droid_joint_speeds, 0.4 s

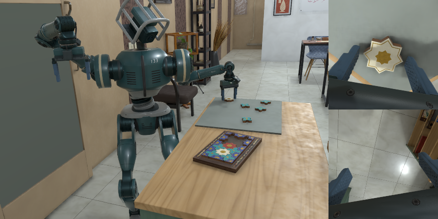R joints -25 134 46 93 -49 98 -147, 412 -290 1153, 0 0 -100, 0 100 0, 110. L joints -64 4 97 107 -114 104 -68, -166 558 830, 0 1 -100, 12 -99 -1, 75. Torso joints 330. Base. Camera 1574 -29 1384, -94 8 -32, 10 99 -5

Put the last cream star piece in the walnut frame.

[0.00, 0.00, 0.00, 0.00, 0.00, 0.00, 0.00, 0.00, 0.00, 0.00, 0.00, 0.00, 0.00, 0.00, 0.00, 0.67, 0.000, 0.000, 0.000, 0.000]
